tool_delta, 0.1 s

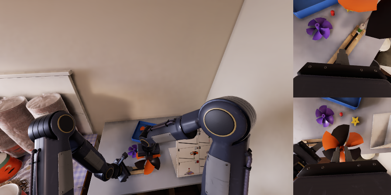R 8 637 324, -1 99 10, 99 0 12, 14. L -101 761 312, 44 82 37, 64 0 -77, 0. Base. Camera 792, 0 57 82, 100 0 0

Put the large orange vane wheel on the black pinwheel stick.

R499501507500500500486 L499500501500499500501 B500500500
